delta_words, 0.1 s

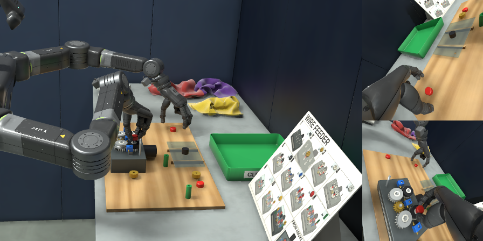R -100 650 1448, 0 100 0, 68 0 73, 16, tips 15 31 124, 24 63 125, 7 62 125, -10 43 56, -22 41 51. L 27 715 1739, 0 100 0, -92 0 39, 77, tips 15 -2 125, 24 -95 126, 6 -95 125, -10 -40 66, -22 -39 59. Base. Camera 762, 3 38 93, 100 -8 0

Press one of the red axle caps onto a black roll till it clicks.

R down 3 close 15t502517494i499492498m500492497r500499500l500500500 L down 4 tipaway 0 close 19t500489500i500511500m500512500r500500500l500500500 B500500500
